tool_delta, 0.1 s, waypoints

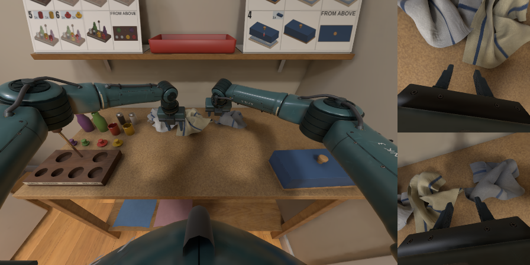R 85 377 571, 0 85 53, 100 0 -1, 51. L -113 405 493, 0 97 23, 100 0 0, 47. Base. Head 0 41. Camera 511, 0 66 75, 100 0 0

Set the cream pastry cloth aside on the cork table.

R499500500 L512503525500495500500 B500500500 E498500
